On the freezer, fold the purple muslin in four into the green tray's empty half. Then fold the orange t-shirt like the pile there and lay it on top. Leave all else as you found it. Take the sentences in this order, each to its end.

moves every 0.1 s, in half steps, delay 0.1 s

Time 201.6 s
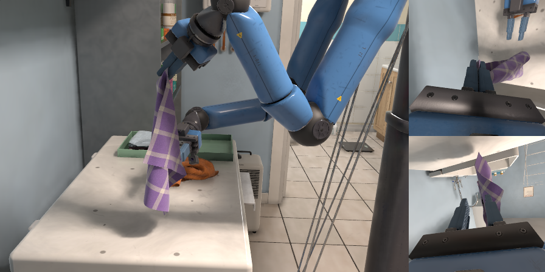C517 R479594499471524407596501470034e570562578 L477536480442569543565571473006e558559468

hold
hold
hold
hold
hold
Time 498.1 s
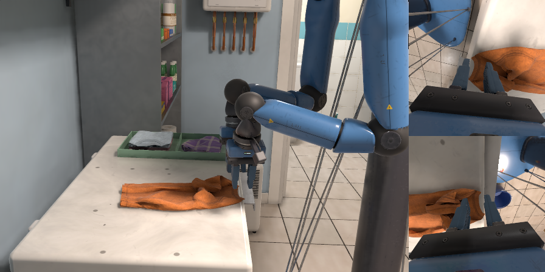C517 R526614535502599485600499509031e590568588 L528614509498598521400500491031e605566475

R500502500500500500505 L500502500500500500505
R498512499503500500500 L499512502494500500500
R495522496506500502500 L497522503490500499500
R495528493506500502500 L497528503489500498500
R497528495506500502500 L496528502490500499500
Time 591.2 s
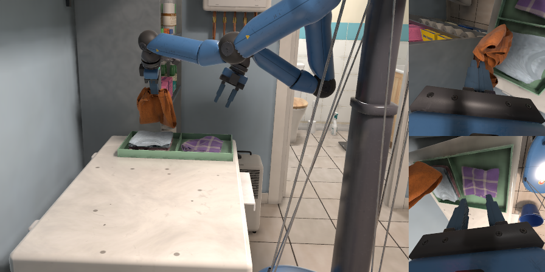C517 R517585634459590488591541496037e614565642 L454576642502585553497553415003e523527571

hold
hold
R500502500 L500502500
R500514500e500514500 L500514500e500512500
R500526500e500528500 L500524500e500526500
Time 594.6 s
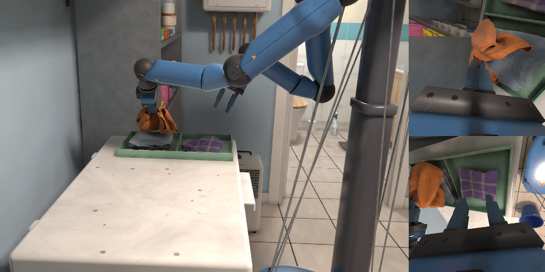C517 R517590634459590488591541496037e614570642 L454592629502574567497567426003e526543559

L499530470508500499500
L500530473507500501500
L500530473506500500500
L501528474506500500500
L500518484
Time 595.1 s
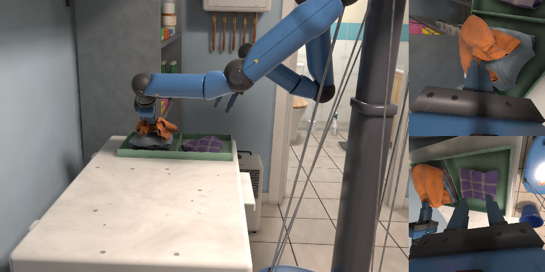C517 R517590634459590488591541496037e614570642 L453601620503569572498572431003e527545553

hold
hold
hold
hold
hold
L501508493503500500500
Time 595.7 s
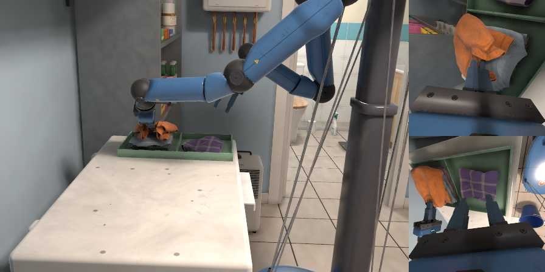C517 R517590634459590488591541496037e614570642 L453602619503568573497573432003e527545553

L500516484506500500500
L500518482506500500500
L500518482504500501500
L500518484503500500500
L501518487503500500500
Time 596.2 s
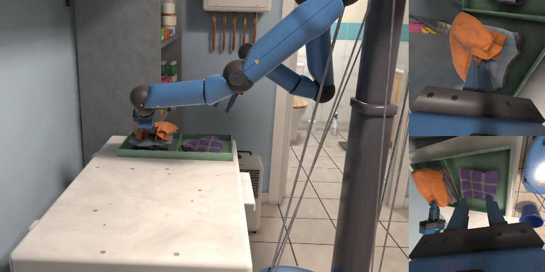C517 R517590634459590488591541496037e614570642 L453607614503565576497576435003e526545550

L499516489503500500500
L499518489
L499518492
L500516494
hold
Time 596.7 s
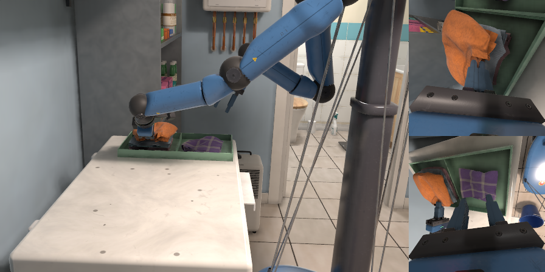C517 R517590634459590488591541496037e614570642 L453612612503564577497577436003e523542550

L500502500
hold
hold
L500500497500500500519
hold
L498500499
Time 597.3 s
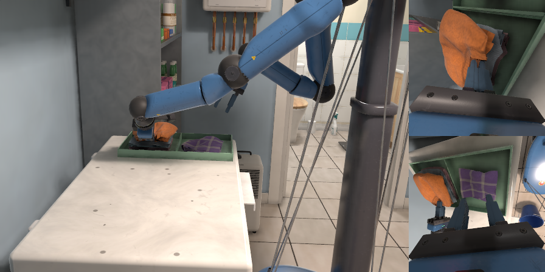C517 R517590634459590488591541496037e614570642 L453612612503564577497577436006e522542550

L500502497
L501504496
L501502493
L499500486
L500498482
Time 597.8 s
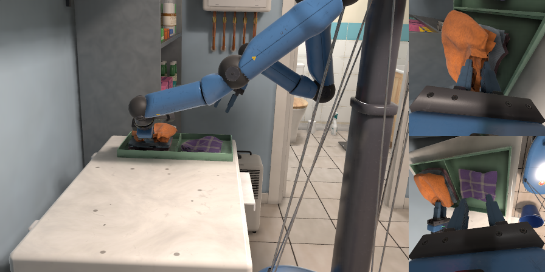C517 R517590634459590488591541496037e614570642 L453612611503564577498577436022e523542549

L501498480
L501498480
L500498479
L499496480500500500506
L498490477
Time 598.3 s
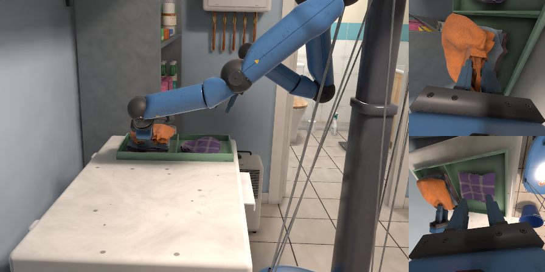C517 R517590634459590488591541496037e614570642 L453611605503564577498577436022e525545546

L501484472497500500500
L499482467494500500500
L501478472494500500534
L506472484487500499500
L510466495479500500500
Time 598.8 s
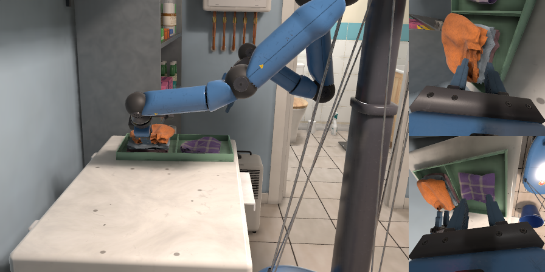C517 R517590634459590488591541496037e614570642 L453607597503568574498574433049e529550543

L513462501476500500500
L511460502476500500500
L513460501476500500500
L511462499477500502500
L507478498486500501500
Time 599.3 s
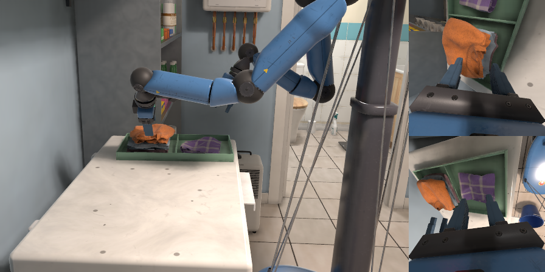C517 R517590634459590488591541496037e614570642 L456596597502582557497557418056e533552547

L502492501
hold
L500500500
L501500498500502500537
L500502497498510509500
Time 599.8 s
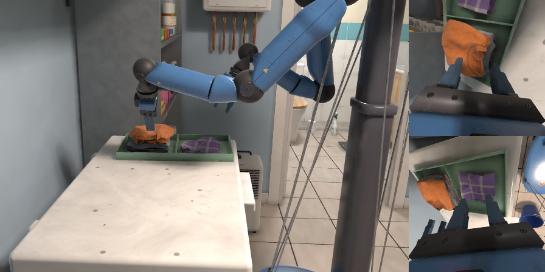C517 R517590634459590488591541496037e614570642 L457594597502585553497553415056e533552547

L498504493493520518500
L498504493492524522500
L497504492490522523500
L497506492490522523500
L498506493492524522500
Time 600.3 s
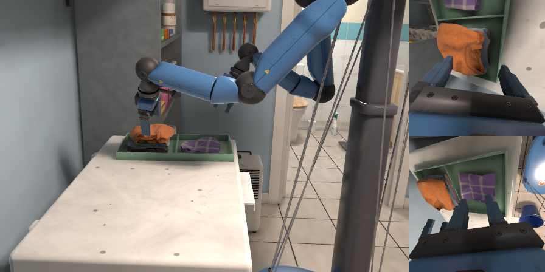C517 R517590634459590488591541496037e614570642 L456596595495588547473544415093e536554548

L498504493492524522500
L498504493492522522500
L497504492492522522500
L497504492492522522500
L497504492492522522500
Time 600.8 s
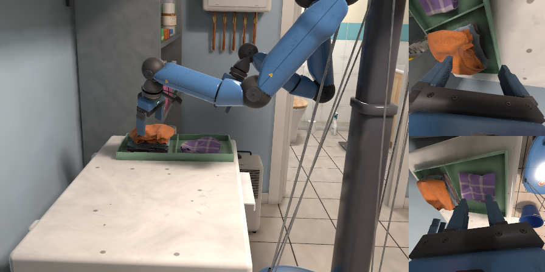C517 R517590634459590488591541496037e614570642 L455597593487590542446529421093e539557547

L497504492492524522500
L497502492492524522500
L498504493492524522500
L497506495494526516500
L497510497495528509500
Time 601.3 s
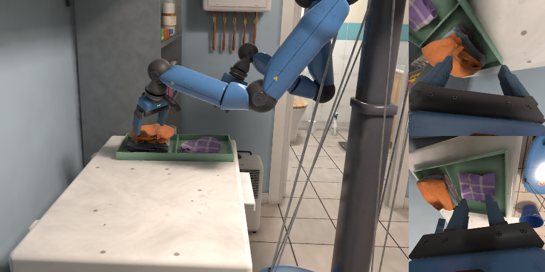C517 R517590634459590488591541496037e614570642 L454598591478589540425510435093e543559547

L497512497495530506500
L495510496495532506500
L498510496495532506500
L498510496495532506500
L498510496496532507500
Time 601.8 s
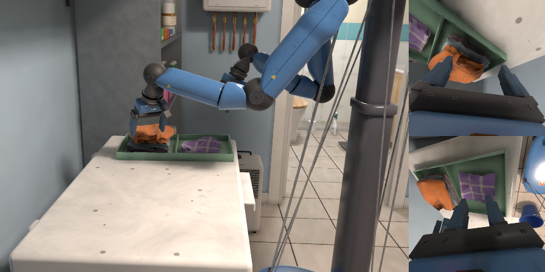C517 R517590634459590488591541496037e614570642 L453601590483590541410503457093e540557546

L498510496496532507500
L498512496495532506500
L498510496495532506500
L498510496495530506500
L498510496496528505500
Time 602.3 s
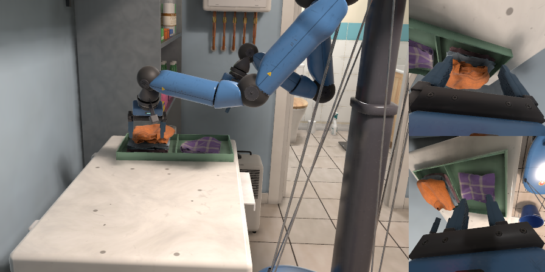C517 R517590634459590488591541496037e614570642 L453604589491591541401495489093e535554547

L497506497497518503500
hold
hold
hold
L502510494498500499460
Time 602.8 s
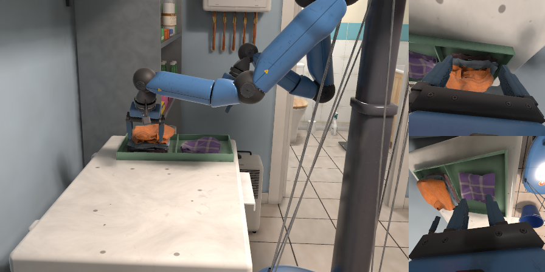C517 R517590634459590488591541496037e614570642 L452606589494591541400493500093e534553547

L502522489497502497460
L502526486497502497460
L501524487497500497500
L501524487497500497500
L501526487497502497460
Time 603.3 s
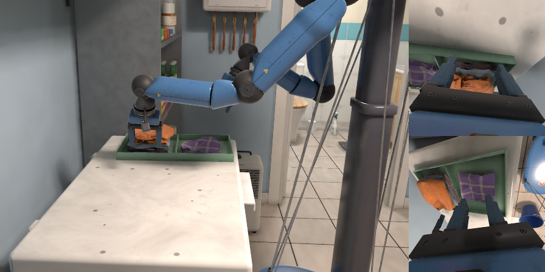C517 R517590634459590488591541496037e614570642 L452612585497592538400496501064e532552546

L502530491495502496460
L501536496495502496460
L500538500495502496460
L500534500495502496462
L500520500
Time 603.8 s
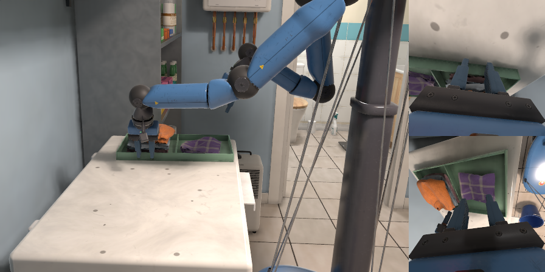C517 R517590634459590488591541496037e614570642 L453622584501594534400500504020e528548547

L500506500
hold
hold
hold
R500500500
hold
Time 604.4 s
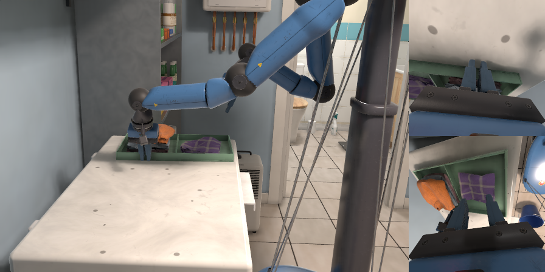C517 R517590634459590488591541496037e614570642 L453623584501594534400500504011e527547547

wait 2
L502500504
L501500508
L499498513
L499498513
L501500511
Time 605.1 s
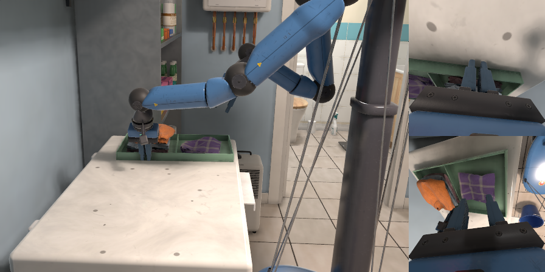C517 R517590634459590488591541496037e614570642 L453623586501594534400500504011e527547548

L501500511
L501498511
L499498510
L499500510
L499500513
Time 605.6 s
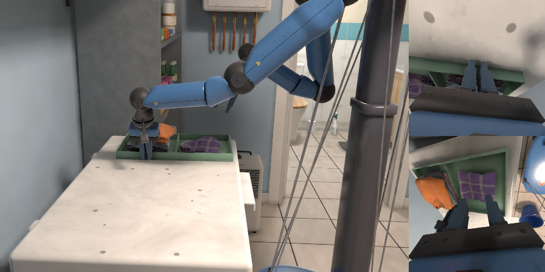C517 R517590634459590488591541496037e614570642 L453623589501594534400500504011e526546550

L499498513
L501498511
L501500511
L501500511
L502500510
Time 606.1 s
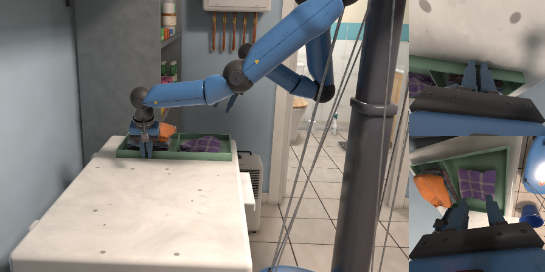C517 R517590634459590488591541496037e614570642 L453623592501594534400500504011e526545552

hold
hold
hold
L498470490500500500517
L498442485500500500540
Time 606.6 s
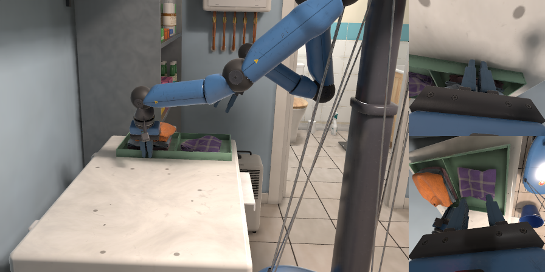C517 R517590634459590488591541496037e614570642 L453620592501594534400500504011e527546551

L500430497497500500540
L502426515494500500540
L503426524493500499540
L502430528493500499540
L500446540493500499532
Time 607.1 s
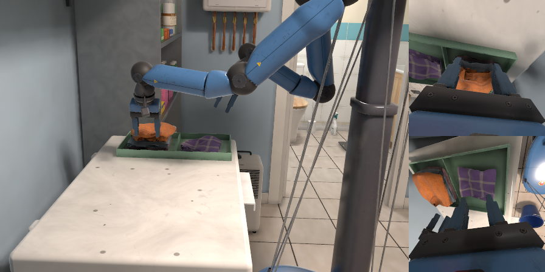C517 R517590634459590488591541496037e614570642 L453601596501596530400500504076e528547554

L502464549493500499500
L501470554493500499500
L501470554493500499500
L501470554492500501500
L502474549493500502500
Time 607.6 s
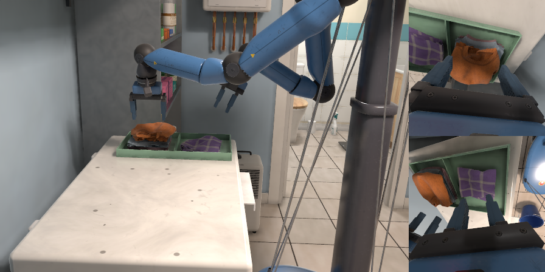C517 R517590634459590488591541496037e614570642 L453592610501597522400500503093e525539563

L502482531
L501494511
L500500500500500500500
hold
L500502503500500500460
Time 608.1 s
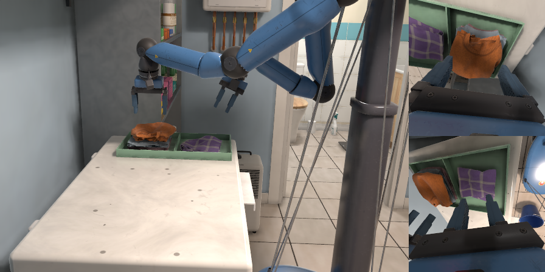C517 R517590634459590488591541496037e614570642 L453590614500598521400500503093e524537566

L503510524505498504460
L506518548508496509460
L508522558511494512460
L507522559511494512460
L508522558509496514461
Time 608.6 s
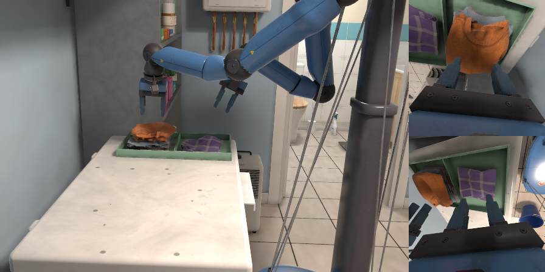C517 R517590634459590488591541496037e614570642 L455594626492596527400492499053e528540569

L507522553509496514500
L506524545509496511500
L504528535508496509500
L503530530505496510500
L503526527505496510500
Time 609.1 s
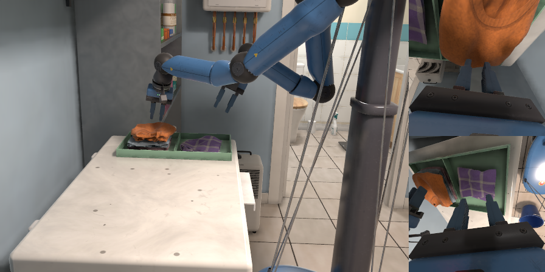C517 R517590634459590488591541496037e614570642 L456602638481592533402482495024e533542573

L501514517
hold
L500498500
hold
hold
L500504500
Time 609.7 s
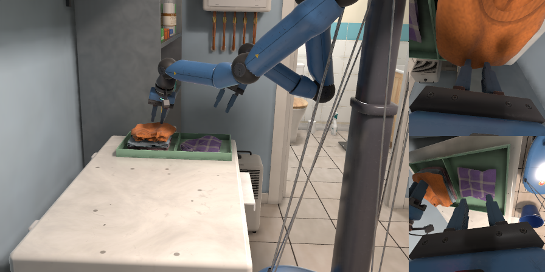C517 R517590634459590488591541496037e614570642 L456604640479591535402480494024e534542573

L500510500
L500510500
L500510500502500501500
L500510500
L501512498
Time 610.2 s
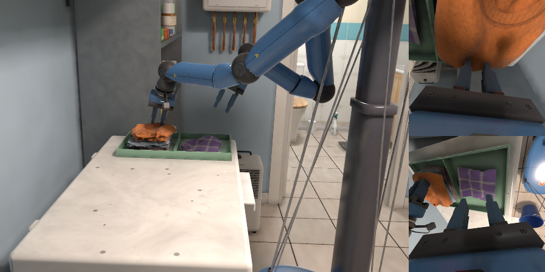C517 R517590634459590488591541496037e614570642 L456607640478591535402479493024e534542573

L500510500
L500510500
L500510500
L500512500
L500512500500498500500
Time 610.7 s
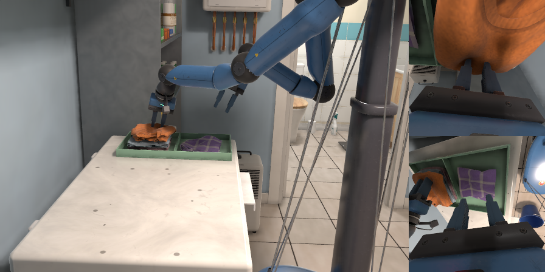C517 R517590634459590488591541496037e614570642 L456610640478591535402479493024e533542574

hold
hold
hold
L502486501
L502468501
L500460500500502500500
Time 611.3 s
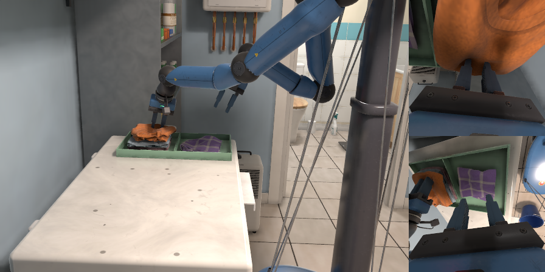C517 R517590634459590488591541496037e614570642 L457608640478591535402479493024e534542573

L500458497498502499540
L498460477495502493540
L494460458491504489540
L492460448491506486540
L493460447491506486540
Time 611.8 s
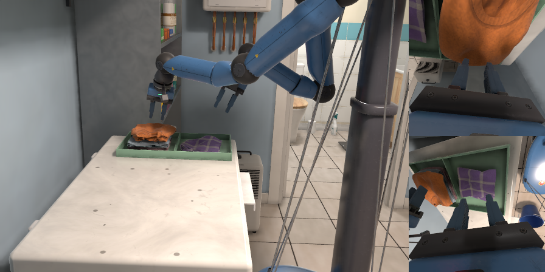C517 R517590634459590487591541496037e614570642 L456597634484594531401484496047e531541571

L496466441489506488539
L500470436489506491500
L501472432490506494500
L500474436490506494500
L502484462
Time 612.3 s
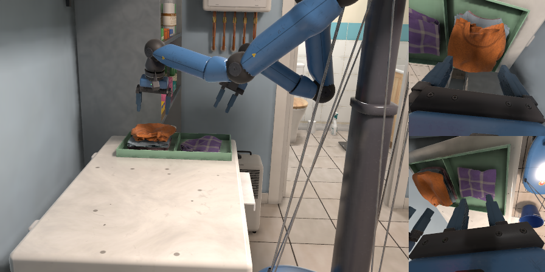C517 R517590634459590487591541496037e614570642 L455588617494597523400493503093e528542566

L501494487
hold
hold
hold
hold
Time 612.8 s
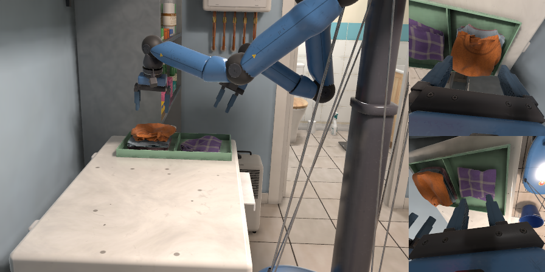C517 R517590634459590487591541496037e614570642 L455587614495598521400494504093e528542565

hold
L499500502
hold
hold
hold
R503498500500500500540 L527498478499500504500
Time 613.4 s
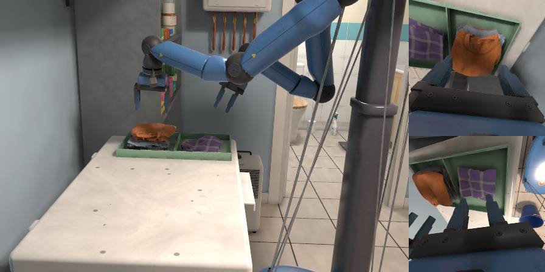C517 R517590634459590488591541496037e614570642 L455587614495598521400494504093e528541565

R506494500500500503540 L554496457498500509500
R507492498500500503540 L566496449499500510500
R507494498502500501540 L566496449499500510500
R507496498502500501540 L565498450498498511500
R506494500499500502538 L562498450498498511500
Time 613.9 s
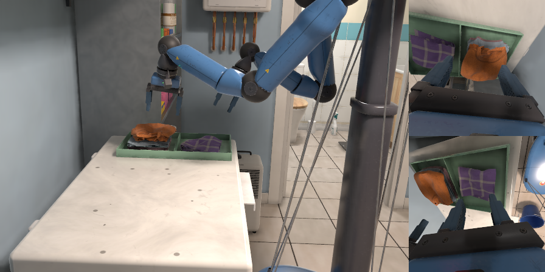C517 R518589634458590488591542496064e616570642 L469586602487597520401486504093e545558556

R504494501499500502500 L562498450499500510500
R504494501 L563498449499500510500
R506494500500500503500 L565498450499500510500
R506494500 L565498450498500509500
R506494500 L562496450496500510500
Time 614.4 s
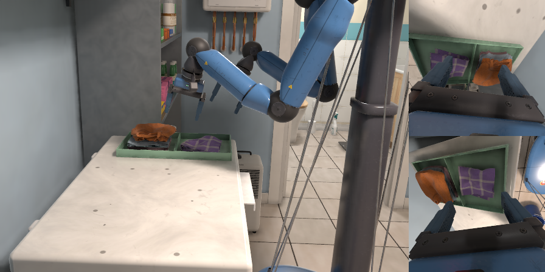C517 R520587634456589487590544496094e618569642 L486586589477595520403475503093e565569546

R506494500502500501500 L560496452498500511500
R504494501500500503500 L560498452499500510500
R504494501 L556498454498500509500
L535498472
L512500492
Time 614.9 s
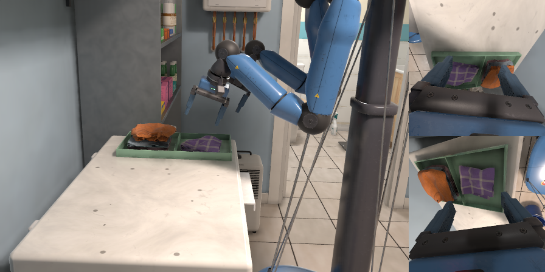C517 R521586634455588488589545496094e619569642 L502585576468593518406466504093e583572537

L500500500500500500500
hold
hold
hold
hold
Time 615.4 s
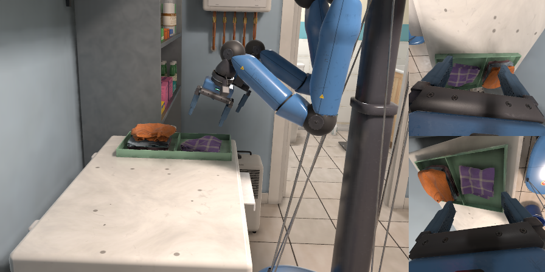C517 R521586634455588488589545496094e619569642 L502585576467593518406466504093e583572537

hold
hold
hold
hold
L500500500
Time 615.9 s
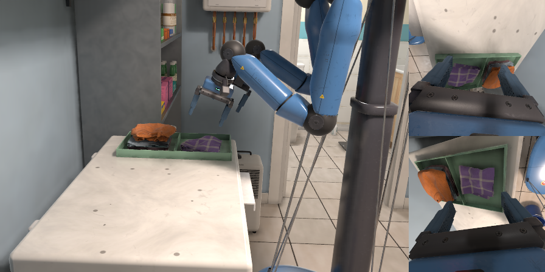C517 R521586634455588488589545496094e619569642 L502585576467593518406466504093e583572537

hold
hold
hold
hold
hold
